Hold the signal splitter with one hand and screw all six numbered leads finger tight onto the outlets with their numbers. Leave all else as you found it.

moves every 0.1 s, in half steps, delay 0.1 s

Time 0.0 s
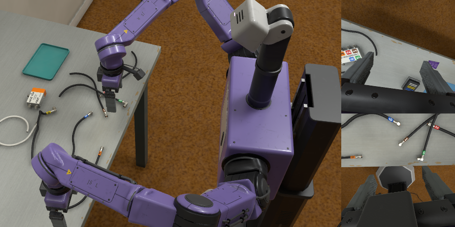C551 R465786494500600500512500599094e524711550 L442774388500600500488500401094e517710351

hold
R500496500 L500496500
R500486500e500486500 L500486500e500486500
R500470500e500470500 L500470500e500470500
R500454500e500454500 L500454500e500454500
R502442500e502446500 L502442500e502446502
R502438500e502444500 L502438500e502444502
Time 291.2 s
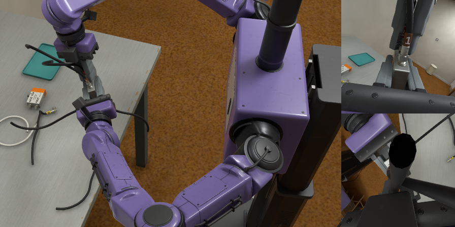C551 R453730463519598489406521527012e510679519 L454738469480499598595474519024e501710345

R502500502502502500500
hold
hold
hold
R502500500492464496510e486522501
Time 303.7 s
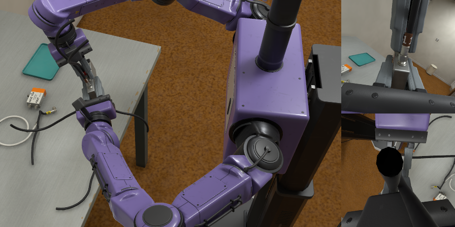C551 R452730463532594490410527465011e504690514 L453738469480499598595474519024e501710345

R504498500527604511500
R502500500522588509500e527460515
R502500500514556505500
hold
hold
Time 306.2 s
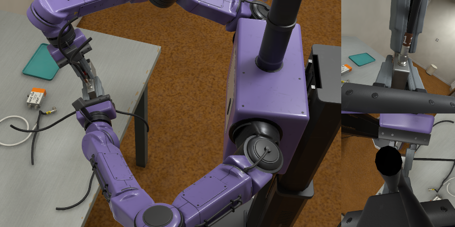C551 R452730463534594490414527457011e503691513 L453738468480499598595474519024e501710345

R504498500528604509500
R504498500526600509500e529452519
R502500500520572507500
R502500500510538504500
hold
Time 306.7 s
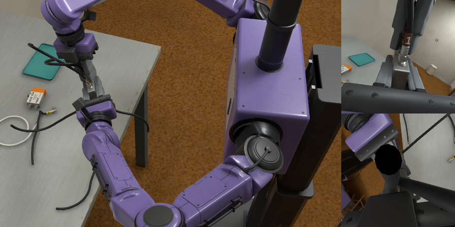C551 R453730463520597489406522526011e509681519 L454738468480499598595474519024e501710345

hold
hold
hold
R502498500492466496510
R502498500482430493505
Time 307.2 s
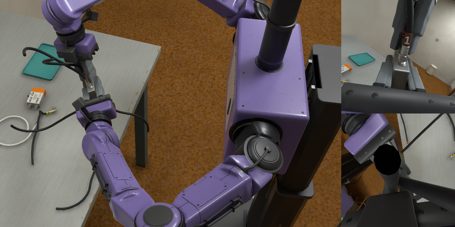C551 R452730463519598489406522528011e509680520 L454738469480499598595474519024e501710345

R500500500476404491500
R500502500474398491500
R500502500474396491500
R502502498476402491500
R502502500484432493500
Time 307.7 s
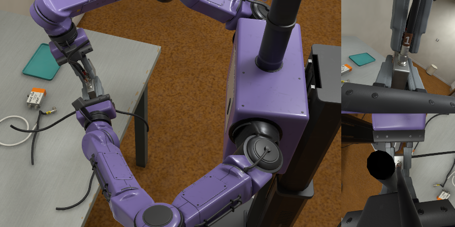C551 R452730463534594490414526457016e504689516 L453738469480499598595474519024e501710345

R502502500492464496500
R500500500
hold
hold
hold
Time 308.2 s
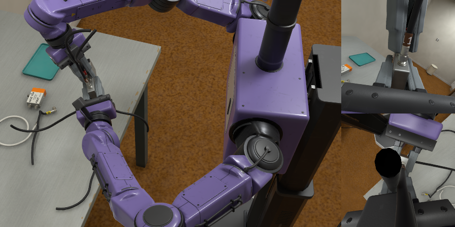C551 R452730463538592493427525437016e503693510 L453738469480500598595474519024e501710345

hold
R502500500510536506484e501490528
R502498502520570509500
R502498502527596511500
R502498504527602511500
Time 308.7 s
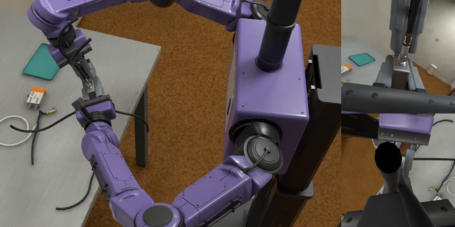C551 R452730463533594490413526459011e503691514 L453738469480499598595474519024e501710345

R502498502527604511500
R502498500526598509500e529454519
R502498500518568507500
R502498502510534504500
hold
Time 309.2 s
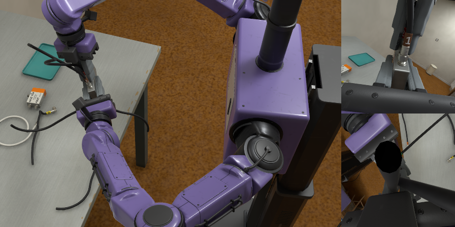C551 R452730463518598489406521527011e509681520 L454738469480499598595474519024e501710345

hold
hold
hold
R502498500492466494510
R502500500484430493505
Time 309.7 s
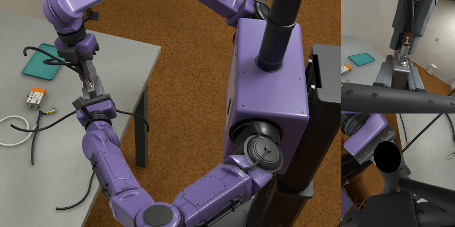C551 R452730463518598489406520528011e509680520 L454738469480499598595474519024e501710345

R500500500477404489500
R500502500475398489500
R500502500475396489500
R502502500476400491500
R502502498482430495500
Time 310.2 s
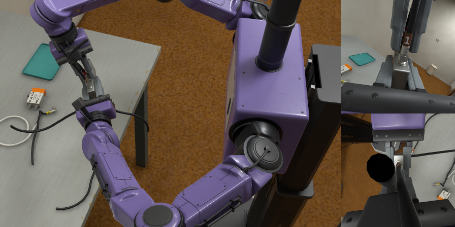C551 R452730464533594491413526458016e504689516 L453738469480499598594474519024e501710345

R502500500492464496500
hold
hold
hold
hold
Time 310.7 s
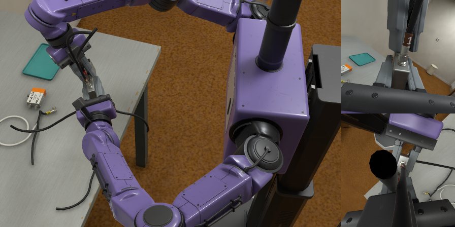C551 R452730464537593493426525438016e503692511 L453738469480500598595474519024e501710345

R500500498508534504484e503492524
R500500498516568507500
R502500500525594511500
R502500502527602511500
R504498500527604511500
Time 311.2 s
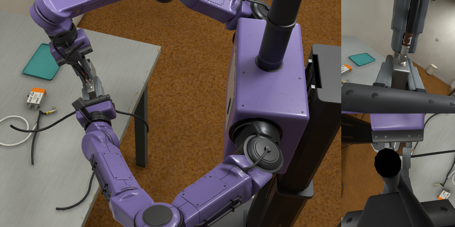C551 R452730463530595489407526473011e504689516 L453738469480499598595474519024e501710345

R502498498524598509500e529454519
R502500498518570507500
R502500500
hold
hold
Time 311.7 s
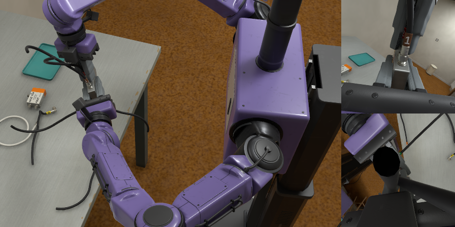C551 R452730463518598489406520529011e509680520 L454738469480499598595474519024e501710345

hold
hold
R502500500492464496510
R502500500484430493505
R500500500477404489500
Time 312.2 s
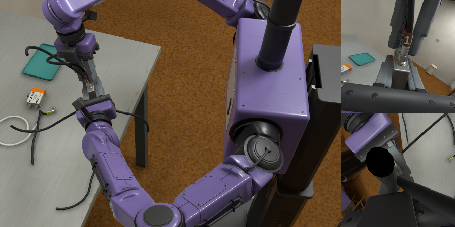C551 R453730463520597489404522518020e509681520 L453738468480500598594473519024e501710345

R498502500475398489500
R500502500473396489500
R502502498476402491500e478550455
R502500500482430495500
hold
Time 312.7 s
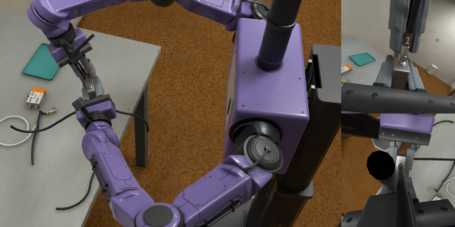C551 R452730463536593492420526445016e503691514 L453738469480499598595474519024e501710345

R500500502498488500500
hold
hold
hold
R502500498510534502484
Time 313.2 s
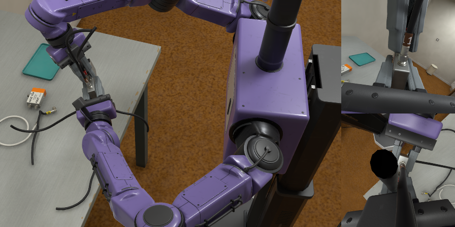C551 R452730464537593493426525437016e502693511 L453738469480500598595474519024e501710345

R502500498518568505500
R502498500526594509500
R504498502527602511500
R504498502527604511500e527448533
R504500500524598509500
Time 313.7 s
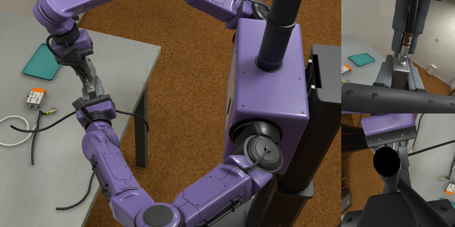C551 R452730463527596489404526490011e505687517 L454738469480499598595474519024e501710345

R502500500518568505500
hold
hold
R502500500502502500500
hold
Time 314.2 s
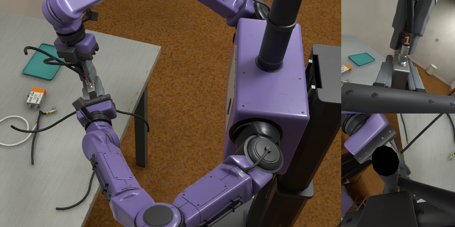C551 R452730463519598489406521528011e509680520 L454738469480499598595473519024e501710345

hold
hold
R502500500492464496510
R502500500484430493505
R500500500477404489500e469552479
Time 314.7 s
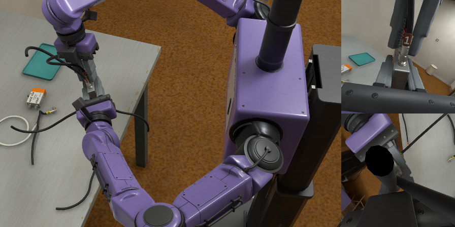C551 R453730463521597489404522518020e509681520 L453738469480500598594473519024e501710345

R500502500475398489500
R500502500473396489500
R502502500475402489500
R502500500482430493500
hold
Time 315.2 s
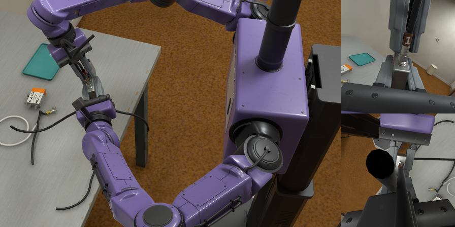C551 R452730463536593492421526445016e503691513 L453738469480499598595474519024e501710345

R500500500
hold
hold
hold
R502500500502504502484
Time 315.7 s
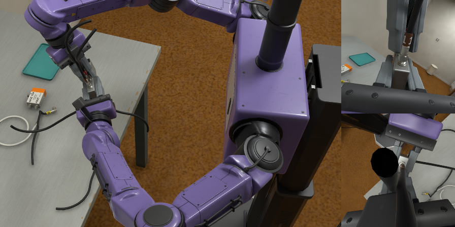C551 R452730463538592493426525437016e503693510 L453738469480500598595474519024e501710345

R502500500510534504500
R502498502518566507500e510474540
R502498502525592511500
R502498502527600511500
R502498500527604511500
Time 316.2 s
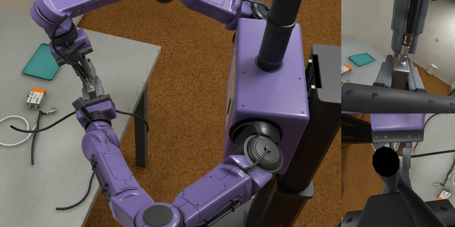C551 R452730463530595489407526473011e504689516 L453738469480499598595474519024e501710345

R502500500526598509500
R502500500518568507500e520468509
R502498502510536504500
R502498502
hold
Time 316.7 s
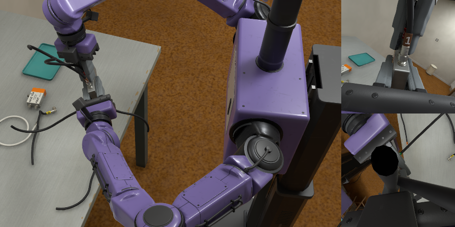C551 R452730463518598489406521528011e509681520 L454738469480499598595474519024e501710345

hold
hold
R502500500492464494510
R502500500484428493505
R500500500477404489500
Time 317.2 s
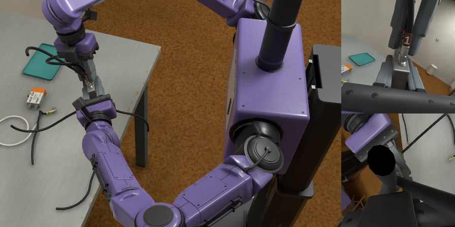C551 R453730463521597489404522518021e509681520 L453738468480500598594473519024e501710345

R500502500475398489500
R500502500475396489500
R502502500476400491500
R502502498482430495500
hold
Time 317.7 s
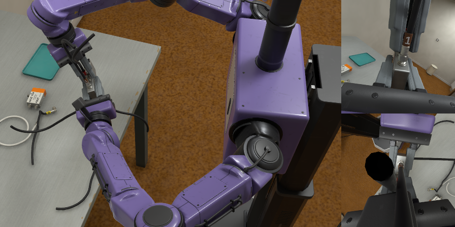C551 R452730463536593492421526444016e503691513 L453738469480499598595474519024e501710345

hold
R502500502
hold
R500500500502500500500
R500500500502502500484
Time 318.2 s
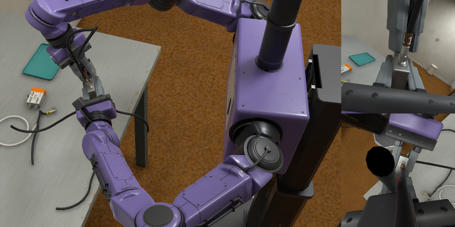C551 R452730464537593493426525437016e503692511 L453738469480500598595474519024e501710345

R500500500510530502500e503494514
R502498500518564505500
R502498502524592509500
R504498502527602511500e524454545
R504498502527604511500
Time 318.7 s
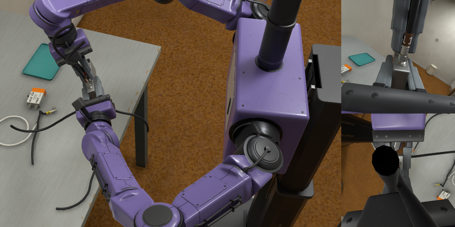C551 R452730463531595490408527472011e504689515 L453738469480499598595474519024e501710345

R502498500526600509500
R502498500520572507500
hold
hold
hold
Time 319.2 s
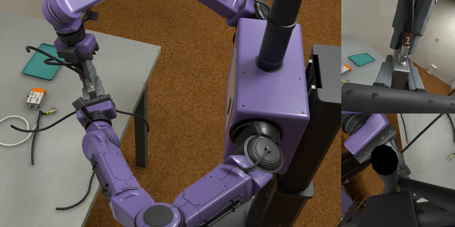C551 R452730463519598490406521528011e509680520 L454738469480499598595474519024e501710345

hold
hold
R502500500492466494510
R502500500484430493505
R500500500475404489500e469552481
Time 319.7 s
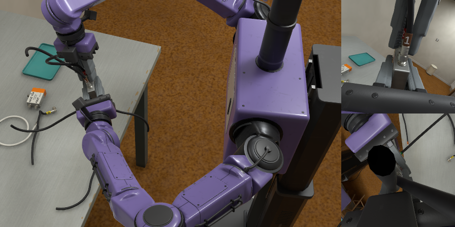C551 R453730463521597489404523518021e509681520 L453738469480500598594473519024e501710345

R498502500473398489500
R500502500473396489500
R502502500476402491500
R502500498484432493500
R502500498492464496500
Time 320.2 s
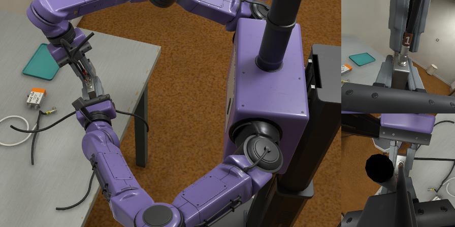C551 R452730464536593492421526444016e503691513 L453738469480500598595474519024e501710345

hold
hold
hold
hold
R502500500510536506484
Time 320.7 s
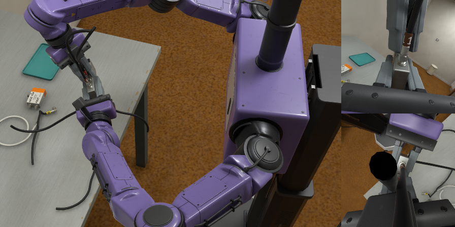C551 R452730463538592493427526437016e502693510 L453738469480500598595474519024e501710345

R502500500518572509500e510472548
R502500502525598511500
R502500504527604511500
R502498502527604511500
R502498500526598509500e529452519
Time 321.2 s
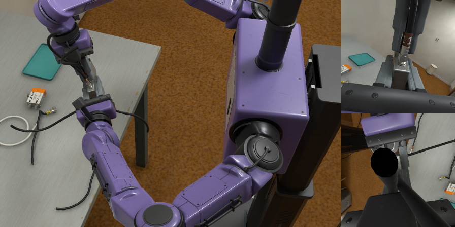C551 R452730464526596488404525490011e505687518 L454738469480499598595474519024e501710345

R502500500518570507500
hold
hold
hold
hold
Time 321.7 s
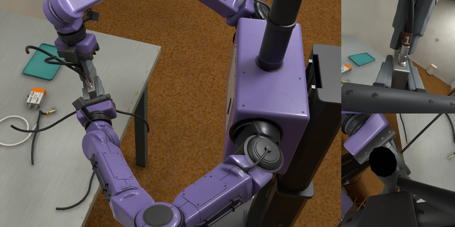C551 R452730463518598489407520529011e509680521 L454738469480500598595474519024e501710345

hold
R502500500500494498510
R502500500494466496505
R502500500486432493500
R500500500478408491500
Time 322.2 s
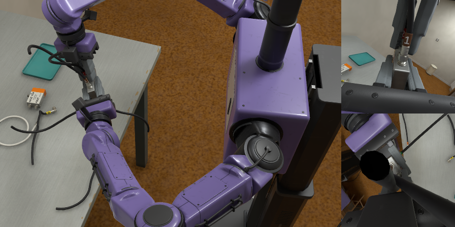C551 R453730464520597489404522518016e509681520 L453738469480500598594473519024e501710345

R500502500475398489500
R500502500473396489500
R500502500476402491500e476550453
R500502500484430493500
R502502500492464496500
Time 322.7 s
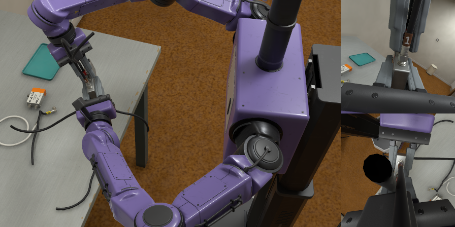C551 R452730464535593492420525445016e503691514 L453738469480500598595474519024e501710345

hold
hold
R502500500
hold
R500500498500500500484
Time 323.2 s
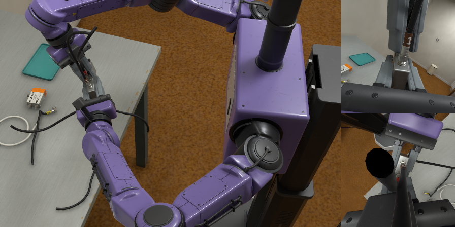C551 R452730464537593493426525438016e502693511 L453738469480500598595474519024e501710345

R500500498506524504500
R502500498514558505500
R502498498522586509500
R504498500526600509500
R504498500527604511500e526450535
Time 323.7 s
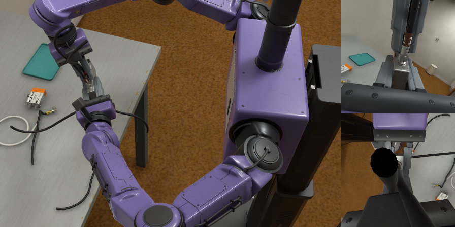C551 R452730463531595490409526469011e504690515 L453738468480499598595474519024e501710345

R502498498527604511500
R502500500520580507500
R502500500
R502500500504516502500
hold
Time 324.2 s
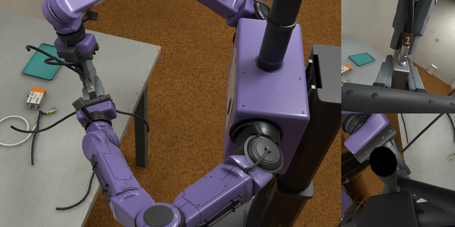C551 R453730463519598489406521528011e509681520 L454738468480499598595474519024e501710345

hold
hold
hold
R502500500492466496510
R502500500484430493505
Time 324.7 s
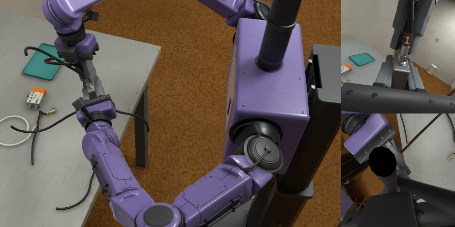C551 R452730463519598489406521528011e509680520 L454738469480499598595474519024e501710345

R500500500476404491500
R498502500473398489500e469554471
R500502500473396489500
R500502500476402491500
R500502500484430495500
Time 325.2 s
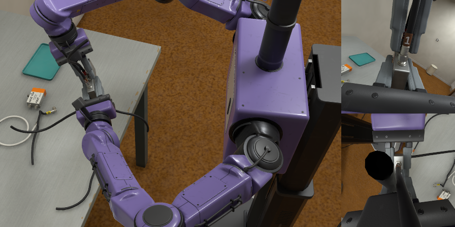C551 R452730463534594490413526458016e504689516 L453738469480499598595474519024e501710345

hold
R502500500498488500500
hold
hold
hold
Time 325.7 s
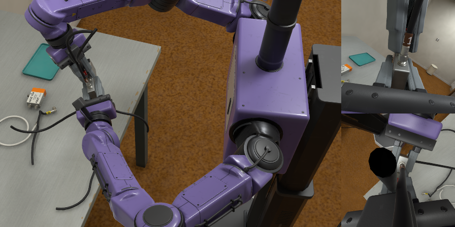C551 R452730463537593493426525437016e502693511 L453738469480500598595474519024e501710345

R502500500510534504484
R502498500518568505500
R502498502524594509500e518462545
R502498504527600511500
R502498502527604511500
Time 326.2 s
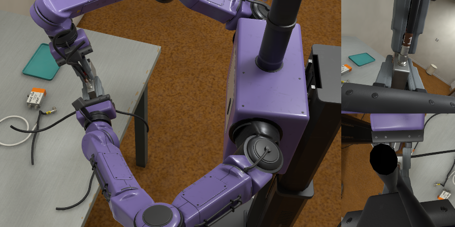C551 R452730463530595489407526473011e504689516 L453738469480499598595474519024e501710345

R502498500526598509500
R502498500518570505500e518468509
hold
hold
hold
